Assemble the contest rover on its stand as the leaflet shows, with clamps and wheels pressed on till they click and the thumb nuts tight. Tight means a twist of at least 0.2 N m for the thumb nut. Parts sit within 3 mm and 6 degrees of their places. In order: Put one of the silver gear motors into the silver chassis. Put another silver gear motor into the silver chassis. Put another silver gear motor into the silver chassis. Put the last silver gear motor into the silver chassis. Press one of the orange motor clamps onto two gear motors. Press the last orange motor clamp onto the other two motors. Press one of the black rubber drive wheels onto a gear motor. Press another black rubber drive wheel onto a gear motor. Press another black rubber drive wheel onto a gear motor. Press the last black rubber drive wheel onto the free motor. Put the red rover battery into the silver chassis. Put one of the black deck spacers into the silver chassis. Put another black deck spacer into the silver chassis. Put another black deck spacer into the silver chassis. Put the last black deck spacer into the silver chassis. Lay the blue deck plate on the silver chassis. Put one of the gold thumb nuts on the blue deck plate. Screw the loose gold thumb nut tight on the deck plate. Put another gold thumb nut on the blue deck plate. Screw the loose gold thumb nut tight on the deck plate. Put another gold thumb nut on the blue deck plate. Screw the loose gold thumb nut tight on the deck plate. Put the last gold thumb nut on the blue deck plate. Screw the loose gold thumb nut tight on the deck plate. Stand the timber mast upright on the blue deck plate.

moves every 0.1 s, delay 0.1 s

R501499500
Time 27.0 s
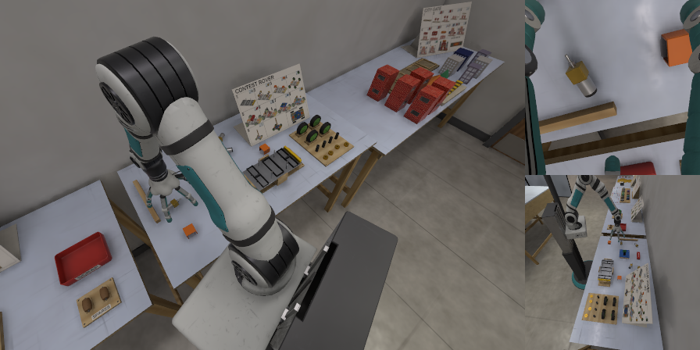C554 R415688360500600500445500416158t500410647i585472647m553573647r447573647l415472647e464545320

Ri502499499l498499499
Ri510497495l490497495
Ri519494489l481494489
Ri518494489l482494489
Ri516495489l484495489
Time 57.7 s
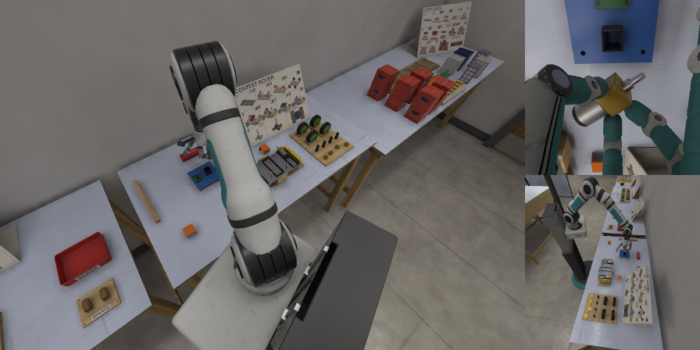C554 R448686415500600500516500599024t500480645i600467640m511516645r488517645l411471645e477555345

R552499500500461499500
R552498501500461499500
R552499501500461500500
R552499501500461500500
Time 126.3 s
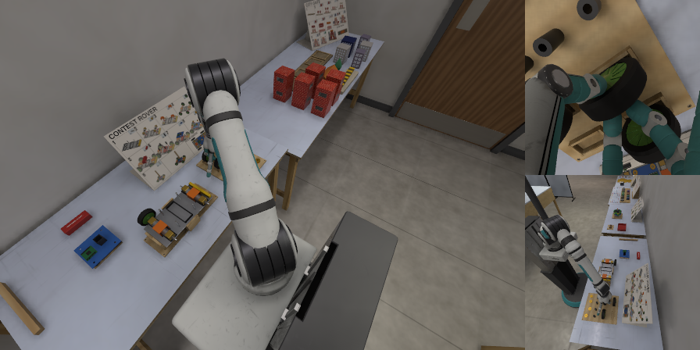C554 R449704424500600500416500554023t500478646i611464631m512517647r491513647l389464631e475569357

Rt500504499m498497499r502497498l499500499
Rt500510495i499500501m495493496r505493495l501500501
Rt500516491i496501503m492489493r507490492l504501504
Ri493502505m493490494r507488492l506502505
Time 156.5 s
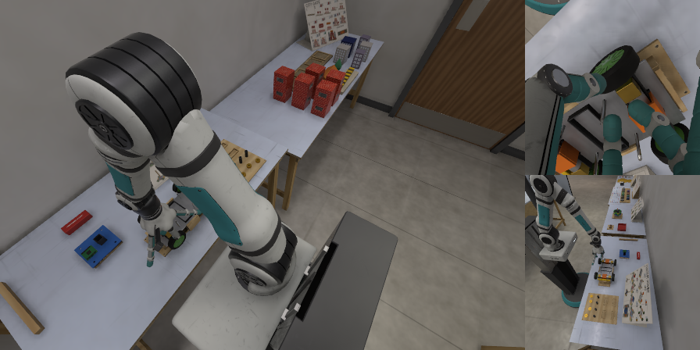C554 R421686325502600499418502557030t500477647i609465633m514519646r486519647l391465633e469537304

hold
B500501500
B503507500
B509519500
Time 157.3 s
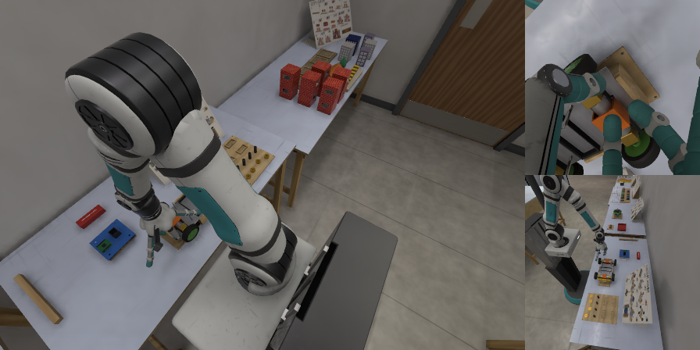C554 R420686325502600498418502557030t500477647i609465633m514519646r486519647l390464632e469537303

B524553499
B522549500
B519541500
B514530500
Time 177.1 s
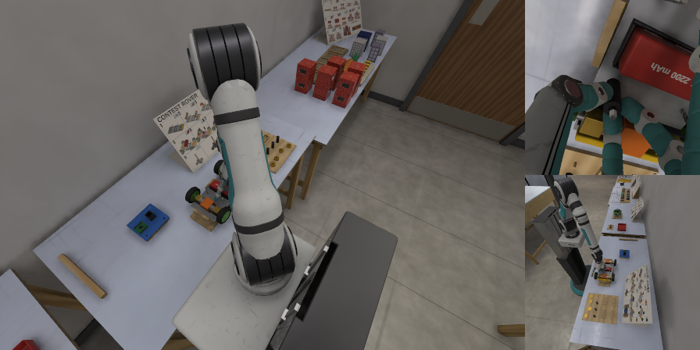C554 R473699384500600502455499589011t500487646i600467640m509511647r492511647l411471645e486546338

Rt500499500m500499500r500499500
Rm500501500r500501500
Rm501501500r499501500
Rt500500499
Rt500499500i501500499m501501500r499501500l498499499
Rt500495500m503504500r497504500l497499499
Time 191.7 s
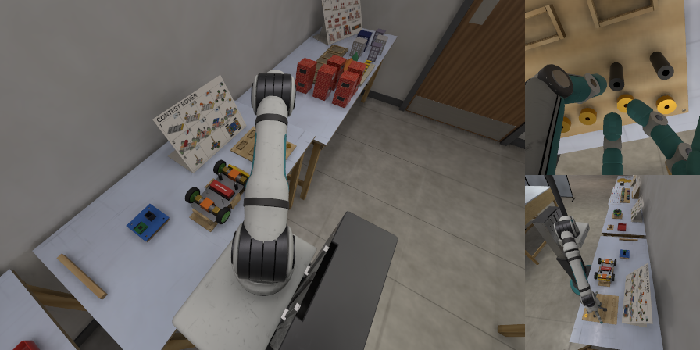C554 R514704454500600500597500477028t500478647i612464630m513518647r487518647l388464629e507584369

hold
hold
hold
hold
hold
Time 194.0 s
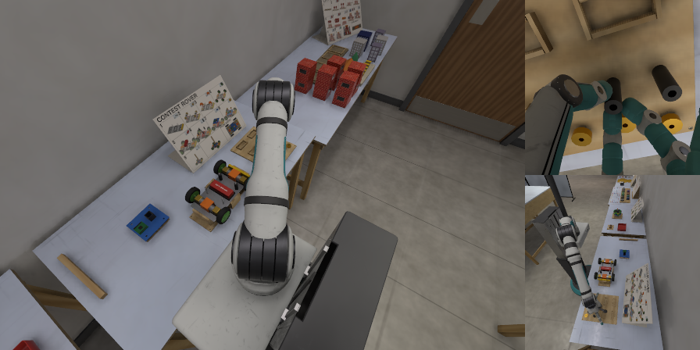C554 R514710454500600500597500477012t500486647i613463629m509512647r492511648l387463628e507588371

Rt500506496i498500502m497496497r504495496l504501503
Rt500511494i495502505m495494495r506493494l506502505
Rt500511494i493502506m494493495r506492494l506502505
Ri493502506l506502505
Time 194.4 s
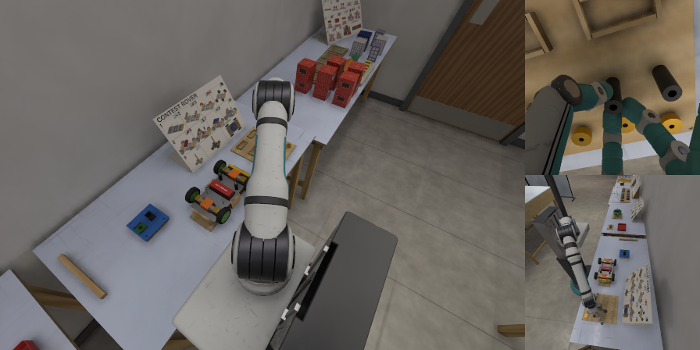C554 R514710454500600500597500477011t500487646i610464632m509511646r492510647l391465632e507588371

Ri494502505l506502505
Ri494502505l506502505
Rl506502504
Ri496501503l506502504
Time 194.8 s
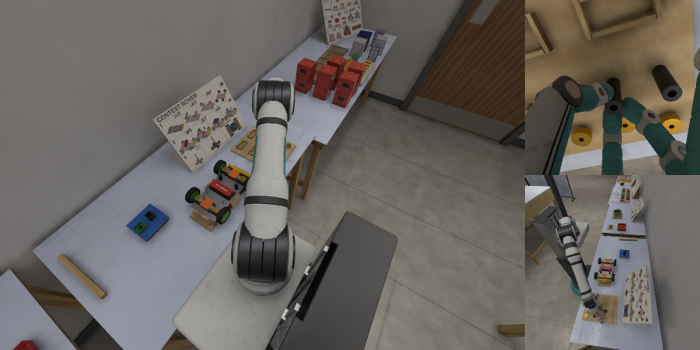C554 R514710454500600500597500477010t500487646i603467638m509511646r492510646l398467638e507588371

Rl507502504
R500494499l507502504
R500488499
R500482499l505502503
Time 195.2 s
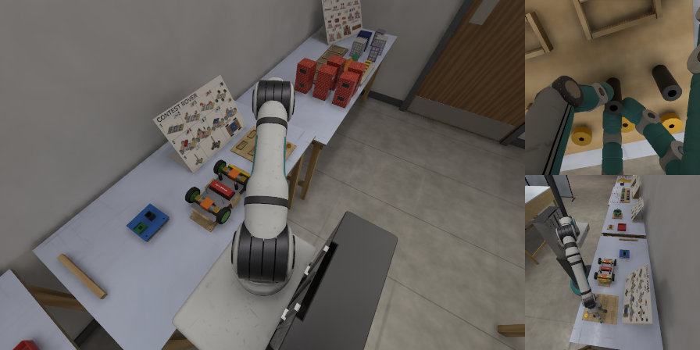C554 R513709454500600500597500477010t500487646i600467640m509511646r492510646l406469643e507587371

R500477498
R497470494
R492464490
R487460485
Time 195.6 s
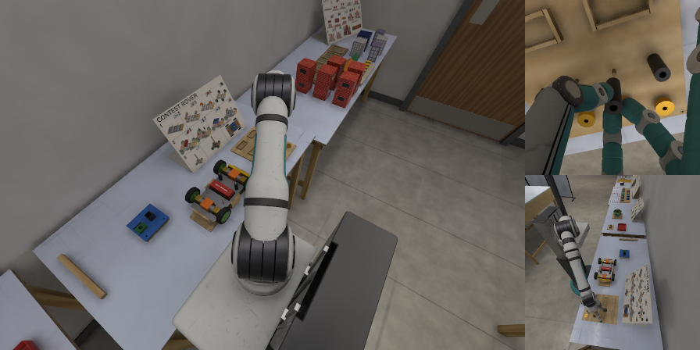C554 R512698453500600500597500477010t500487646i600467640m509511646r492510646l409471645e506578366

R483460480
R477468474499501500500
R471478468
R467488463499501500500
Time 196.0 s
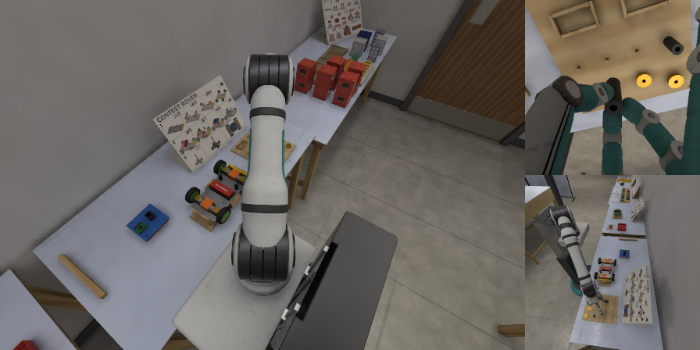C554 R504683444500600500597500476010t500487646i600467640m509511646r492510646l410471645e501563357

R463494460500502500500
R461498458
R461499457500501500500
R462499457499501500500
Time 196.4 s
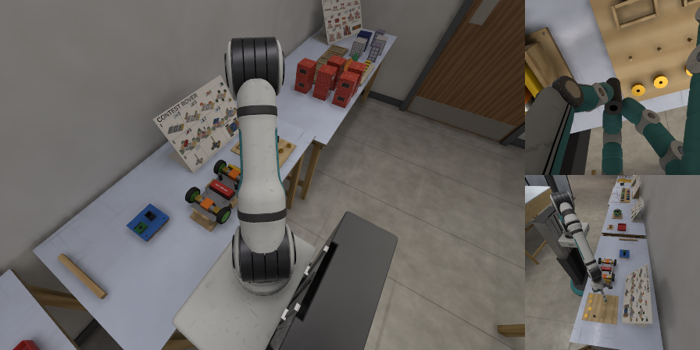C554 R487681427501600501597500474010t500487646i600467640m509511646r492510646l410471645e494552347

R462499458499501500500
R462499458500502500500
R462499457
R462499457499501500500
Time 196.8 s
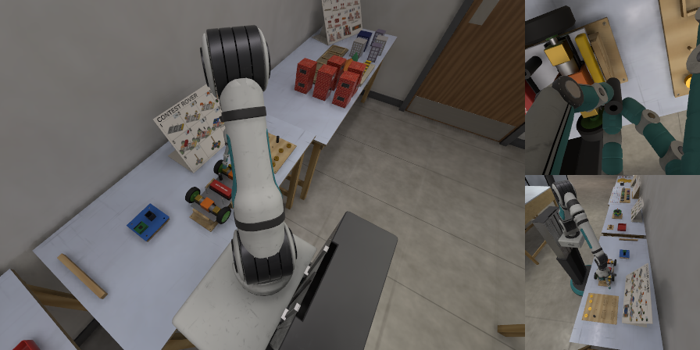C554 R471681408501600501596499472010t500487646i600467640m509511646r492510646l410471645e487546337

R462499458499501500500
R461499458
R462500458500502500500
R466503462
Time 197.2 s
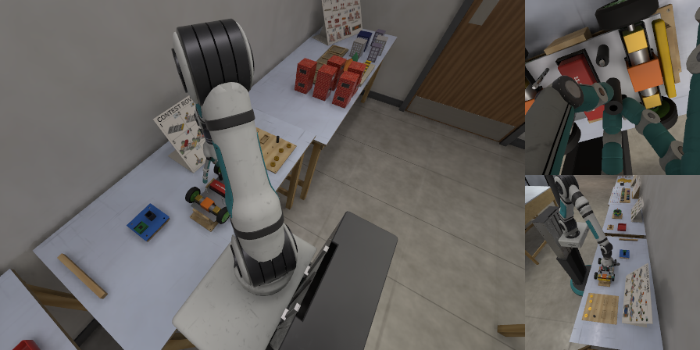C554 R454681390502600500596498470010t500487646i600467640m509511646r492510646l410471645e481542328

R472506468499501501500t500509495m494493495r507493495
R480508477
R487507485
R494504492
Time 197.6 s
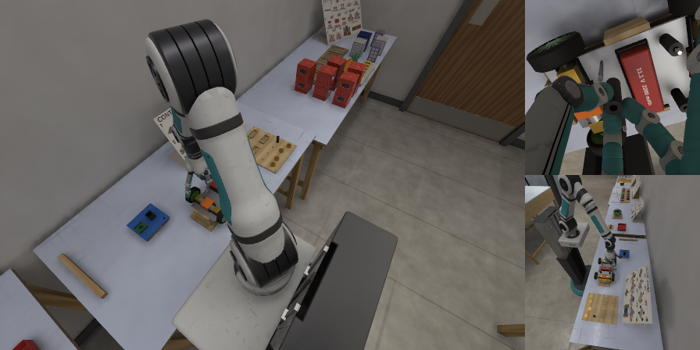C554 R442684378502600500595498469010t500487646i600467640m508511646r493510647l410471645e476542326

hold
hold
hold
hold
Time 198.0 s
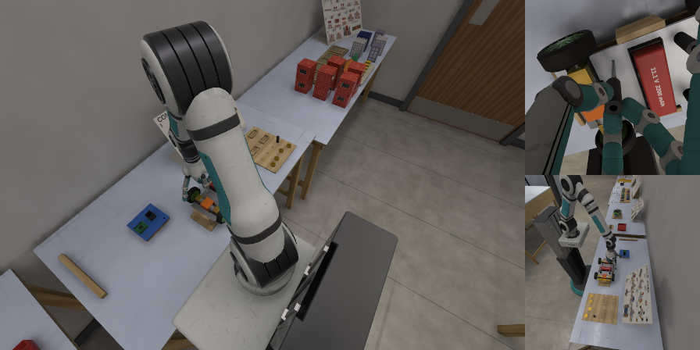C554 R441685376502600500595498469010t500487646i600467640m508511646r493510647l410471645e476542325

hold
R502500501
hold
hold
hold
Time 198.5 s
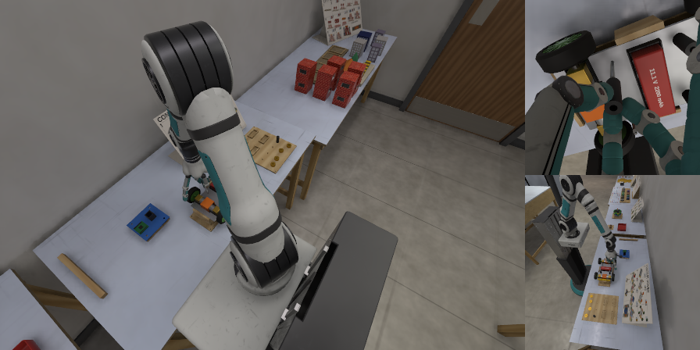C554 R441685377502600500595498469010t500487646i600467640m508511646r493510647l410471645e476542326

R501501500
R501504500
R501505499
R501506499
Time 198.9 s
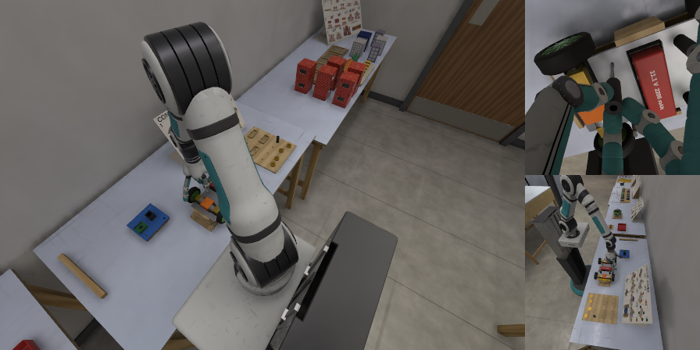C554 R441687377502600500595498469010t500487646i600467640m508511646r493510647l410471645e475543327

R501510499
R501514500
R501517500
R501518499
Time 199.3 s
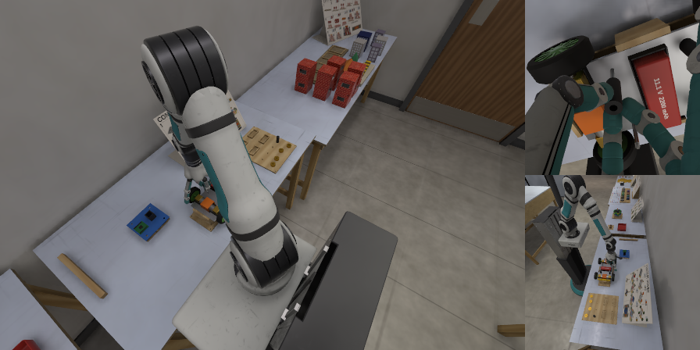C554 R441693377502600500595498469010t500487646i600467640m508511646r493510647l410471645e473546331

R501517499
R501514499
R501507500
R501502500
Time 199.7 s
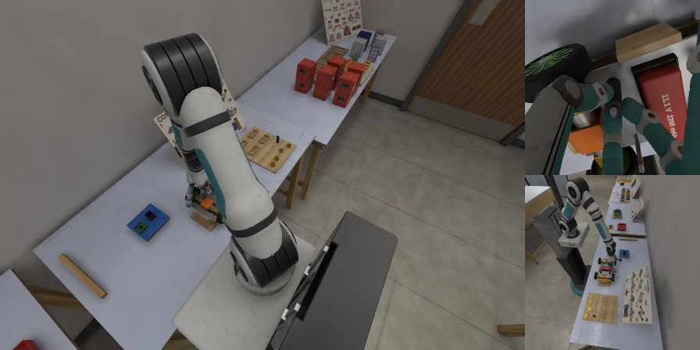C554 R441699377502600499595498469010t500487646i600467640m508511646r493510647l410471645e470549334

hold
Rm493493494
Rt500507497m495494496r505494496
Rt500502499m498498499r502498499
Rt500499500m501500500r500501500
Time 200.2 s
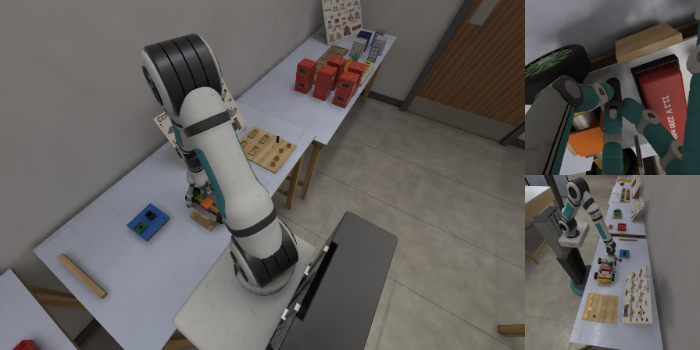C554 R441699377502600500595498469011t500487647i600467640m508511646r492510647l410471645e470549334

Rm501501500r500501500
Rr500501500
Rt500499500m500501500r499501500
Rt500497500m502503500r498502500
Rt500493500i504499497m503505500r496505499l493497496
Rt500495500i509497493m503504500l487496492
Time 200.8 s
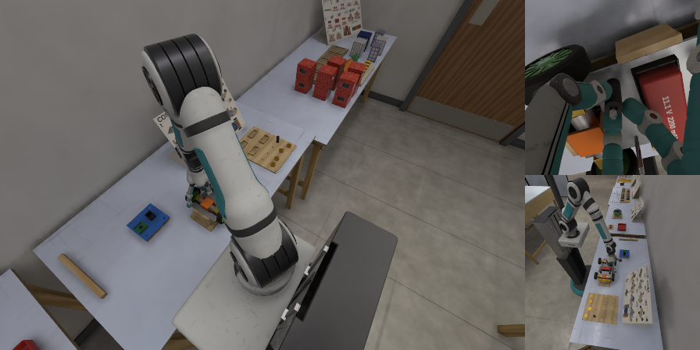C554 R441699377502600500595498469017t500484647i600467640m510514646r491513647l409471645e470549334

Rm501502500r498503500l487496492
R501498499i505499496l488496491
R501494499i504499496l489496491
R501489499i505499495
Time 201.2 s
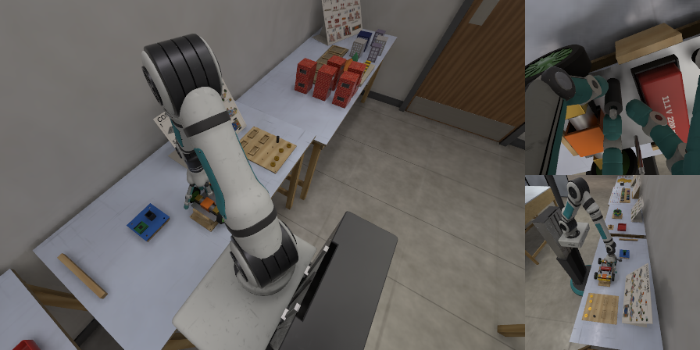C554 R441699377502600500595498469025t500480647i607465635m512517646r488517647l395466636e471548333

R501483499i506498495
R503480501t500498500m501501500r499501500l497499498
R512484512500495500500
R523490524500490500500
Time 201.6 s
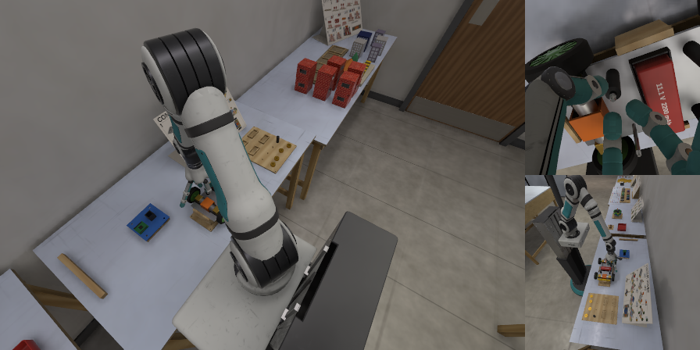C554 R442692378501600500595499470026t500479647i613464629m512517646r488517647l387463629e475545330

R532493535500486500500
R537493540500483500500
R539494541500482500500
R540495541500482500500l498499498
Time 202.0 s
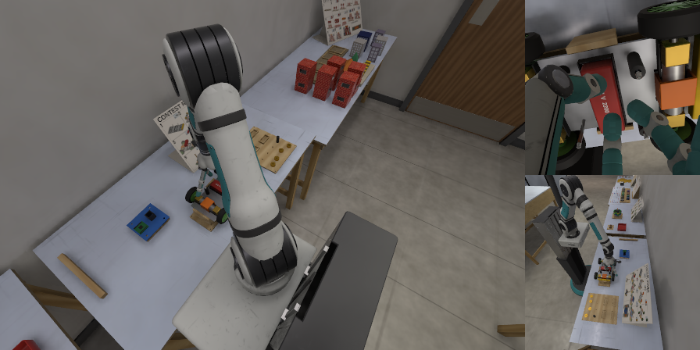C554 R456689393501600500600499492028t500478647i613463629m513518646r487518647l389464631e482546336

R540497542500482500500
R539499542501482500500
R539499541501482500500l499500499
R539499541501481500500
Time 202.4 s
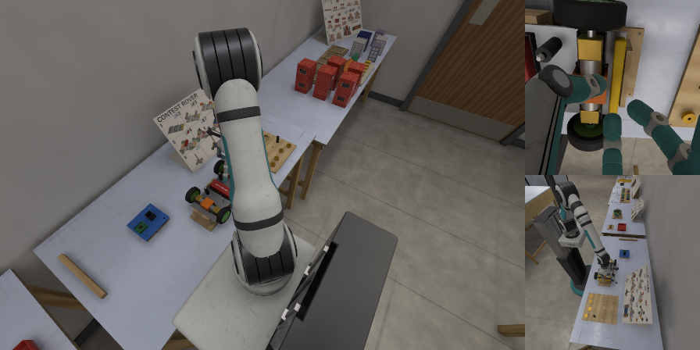C554 R473688412500600500598500520028t500478647i613463629m513518646r487518647l387463629e490551345

R540499542501481499500
R540499542500482499500
R539499541500482500500
R538500541501482500500
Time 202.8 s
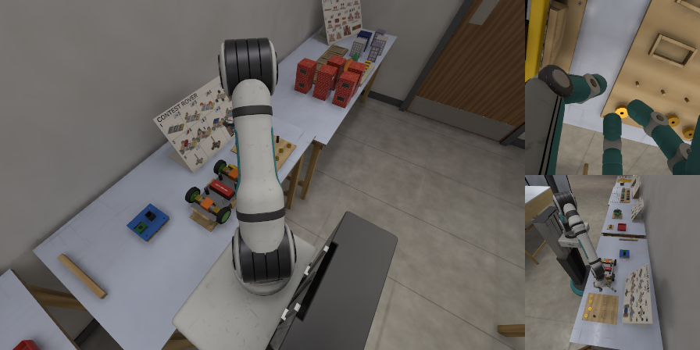C554 R490688431500600499589500546028t500478647i613463629m513518646r487518647l389464631e497560355

R538503540501482500500
R537508538500483500500
R535516537500484500500
R533523535501485500500
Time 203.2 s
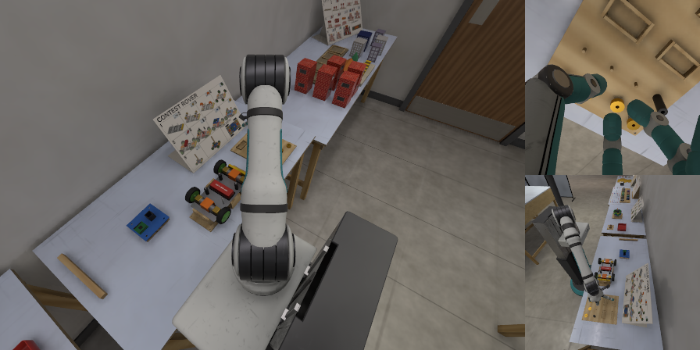C554 R506691449500600499573501568028t500478647i613463629m513518646r487518647l389464631e505575365

R530525531501486500500
R526524526501488499500
R519518519501491499500
R512512512501494500500
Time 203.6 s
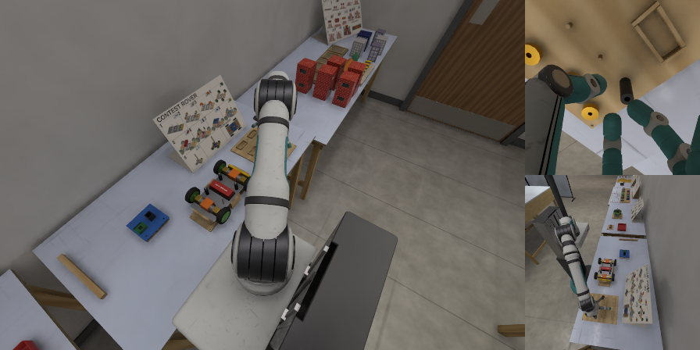C554 R518702462500600499558501581028t500478647i613463629m513518646r487518647l389464631e510593372

R506505506
hold
hold
hold
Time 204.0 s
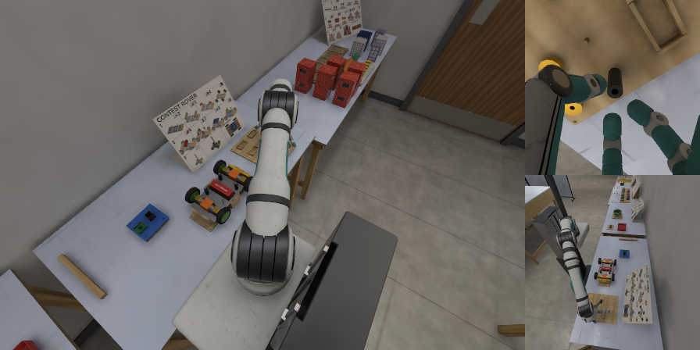C554 R521704464500600499555501583028t500478647i613463629m513518646r487518647l389464631e511597373

hold
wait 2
R500498498
hold
hold
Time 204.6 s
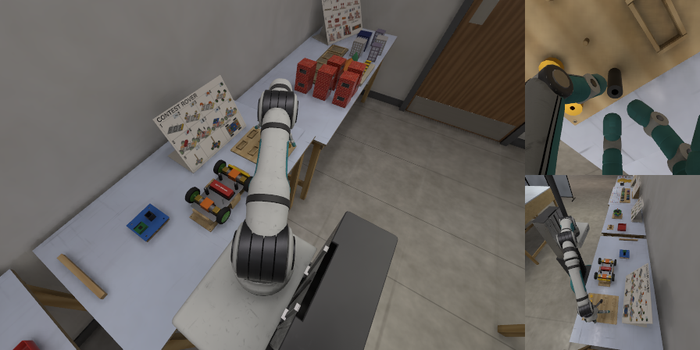C554 R521704464500600500555500583028t500478647i613463629m513518646r487518647l389464631e511596373

hold
R500505499
R499511500501499500500t500502500m499499500r501499500
R499514500t500505500m497497500r503497500
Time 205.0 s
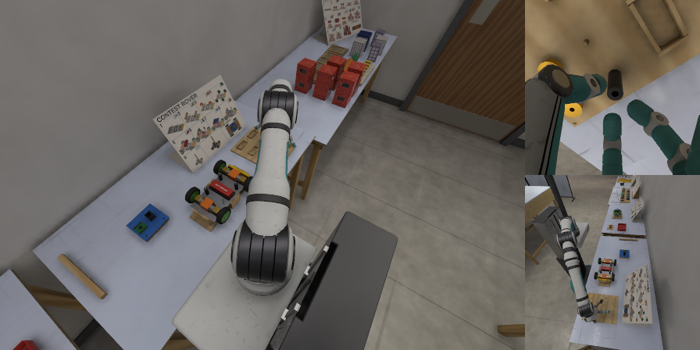C554 R520707464500600500555500584028t500478647i613463629m513518646r487517647l389464631e511598374

R500511500t500504500
R500506498t500503499m499498499r502498499l499500499
Rt500506497i497501502m497495498r504495497l501500501
Rt500501500i500499500m501500500r500499500l498499498
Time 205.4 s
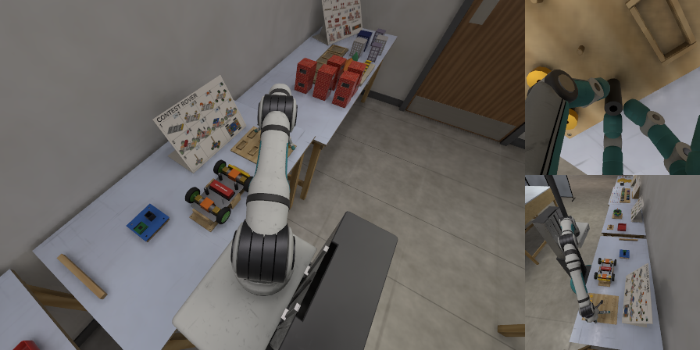C554 R520710465500600500555500584018t500484646i612464630m510514646r490514646l389464631e511600374

Rt500502499i499500501m499498499r501498499l499500499
R501499499t500504498i495502504m498497498r502496498l501501501
Rt500509495m495494496r505493496l506502505
Ri492503506l506502505
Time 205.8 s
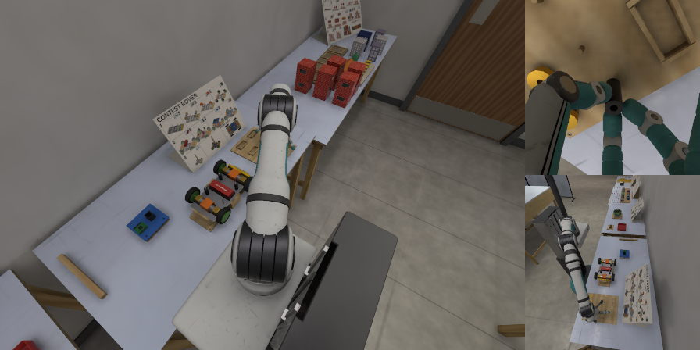C554 R520710465500600500555500584013t500487644i606466635m509512644r492511645l390465632e511600374

Rt500506497i496501503l506502505
Ri498500501l506502505
Rm497495497l506502505
R500498499i501500499l506502504
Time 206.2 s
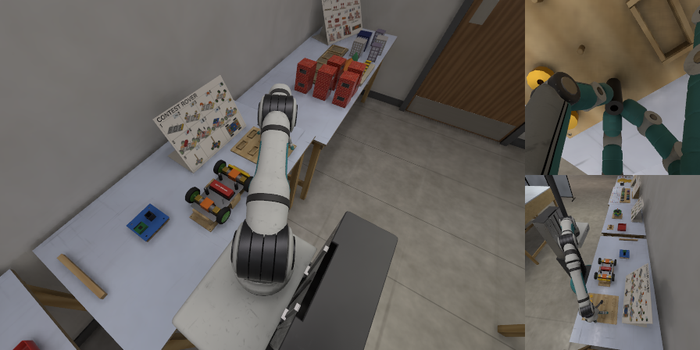C554 R520710465500600500555500584012t500487644i597468642m509512644r492511645l397467638e511600374

R500494499l503501502
R500488499
R500482498l503501501
R500477498
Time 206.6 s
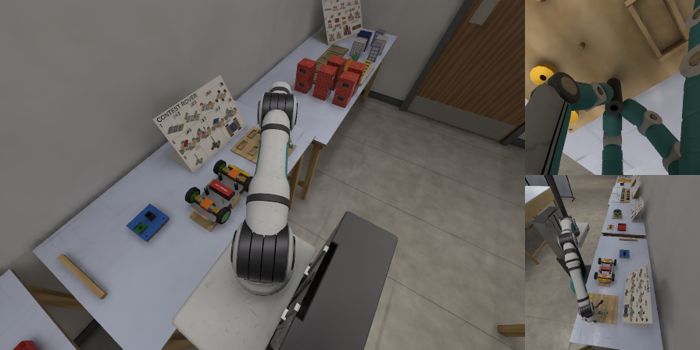C554 R520706465500600501555500584012t500487644i595469643m509512644r492511645l402468641e511597373

R500470499m497495498l504501502
R500464498l505501503
R497460493500497500500l506502503
R493461487499493500500
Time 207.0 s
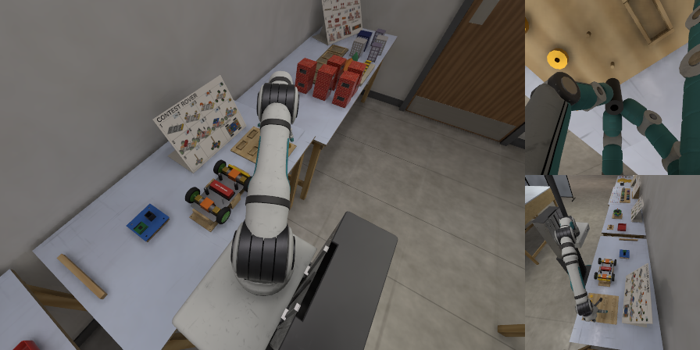C554 R520692464500600501553499585012t500487644i595469643m509512645r492511645l408470644e510587370

R488468478500488500500
R483477470500483500500
R478487461500478500500t500507497i504498497m497494497l501500500
R474494456499474500500
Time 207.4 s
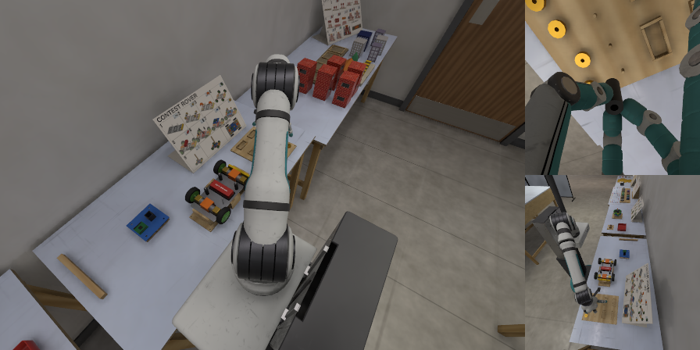C554 R512682452500600501530499595012t500487645i595469643m509512645r492511645l411471645e506569362

R472498453499472500500
R472499452500472500500
R472499451500472500500
R472499451500472500500
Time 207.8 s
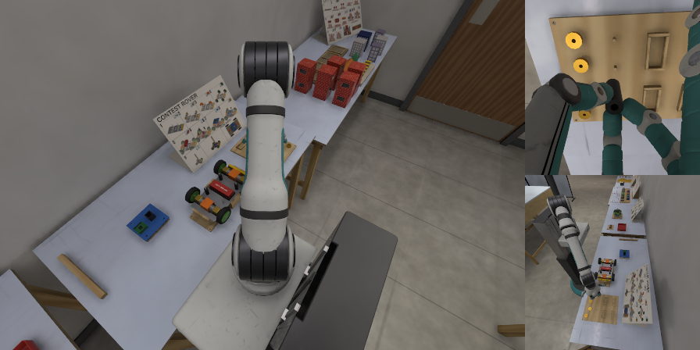C554 R500681431500600501488499599012t500487645i595469643m509512645r492511645l411471645e501555350

R472499452499472501500
R472499452499472501500t500508495m496493496
R472499452500472500500
R472499452500472500500
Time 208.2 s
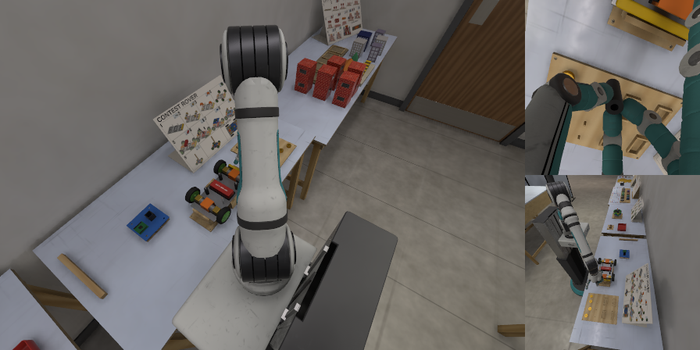C554 R488681411499600501448499585011t500487645i595469643m509512645r492511645l411471645e496546339

R472499452499472500500
R472499452499472501500
R472499452499472501500
R472499453499472500500
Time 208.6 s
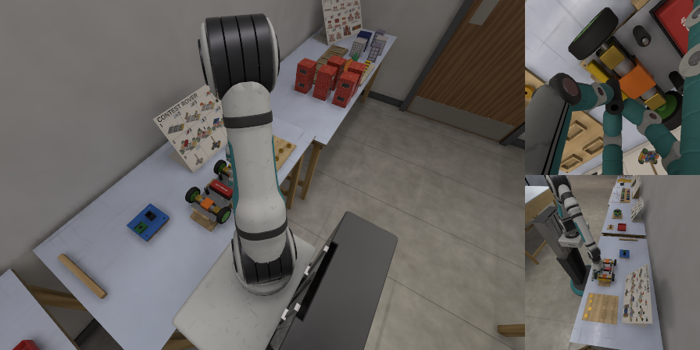C554 R476681390499600500417499555011t500487645i595469643m509512645r492511645l411471645e492539328

R472499453500472500500
R473499453500473501500
R476501458499476501500
R481503466499480501500
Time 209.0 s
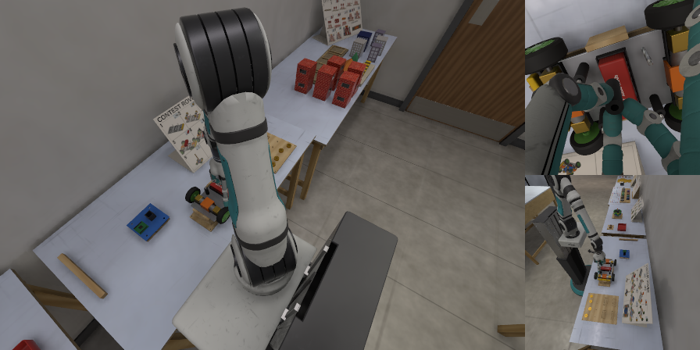C554 R464681370499600500402499518011t500487645i595469643m509512645r492511645l411471645e489535317

R488507480499487501500
R495510491
R499508498499499500500
hold
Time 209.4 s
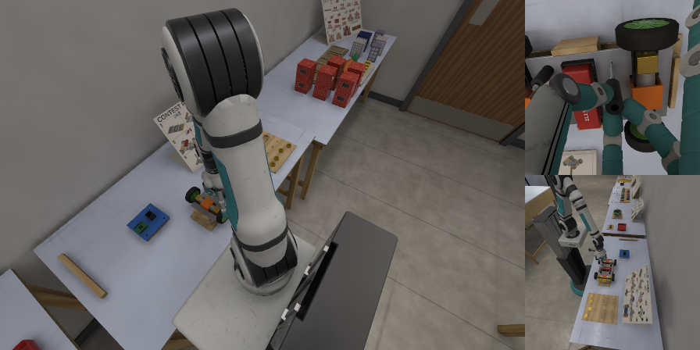C554 R460685364499600499400499506011t500487645i595469643m509512645r492511645l411471645e486536317

R501499500500500501500
Rt500507496r504496498
hold
hold
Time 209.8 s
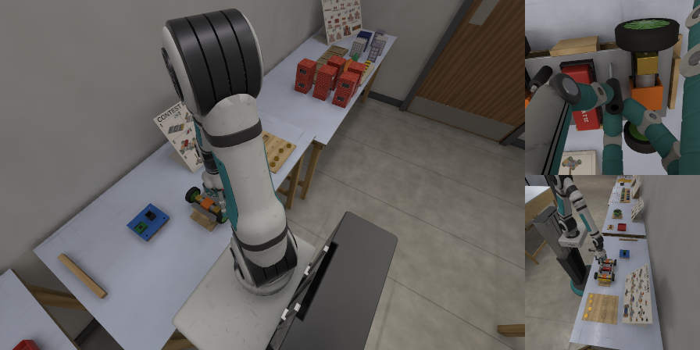C554 R460685364498600499400498506011t500487645i595469643m509512645r493511645l411471645e486536318

hold
R501500501
hold
R501500500
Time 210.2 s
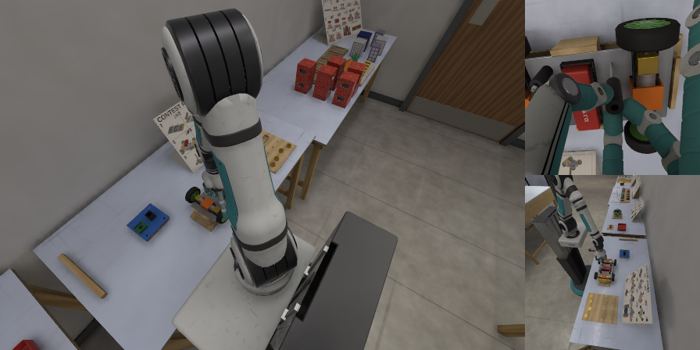C554 R460685365498600499400498506011t500487645i595469643m509512645r493511645l411471645e486536318

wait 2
R501502501
R501504502
R500505501
R500506500
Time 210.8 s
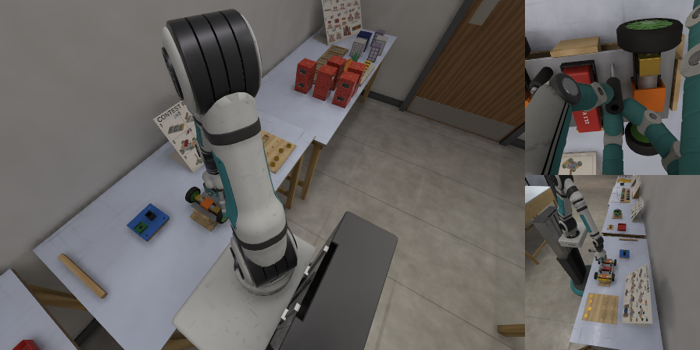C554 R460686365498600499400498506011t500487645i595469643m509512645r493511645l411471645e486537320

R501510499
R501515500
R501518500
R501518500
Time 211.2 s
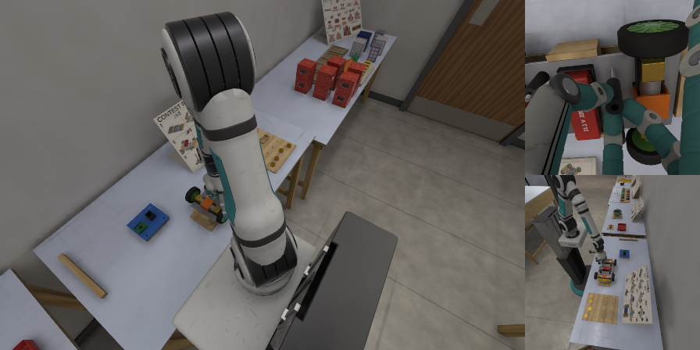C554 R460692365498600499400498506011t500487645i595469643m509512645r493511645l411471645e483540325

R501517499
R501514499
R501508499m495492495r503495497
hold
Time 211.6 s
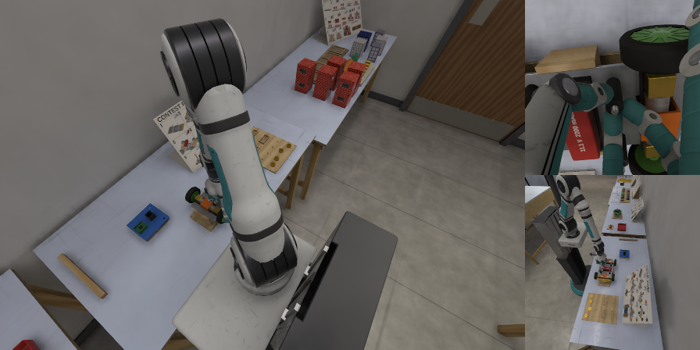C554 R460699365498600499400498506011t500487645i596469643m509512645r493511645l411471645e480543330

hold
Rt500505498i503499498m496494497r502496498
Rt500502499i501500499m499498499r501499499
Rt500499500i501500500m501500500r500501500
Rm501501500
Ri502499499r500501500
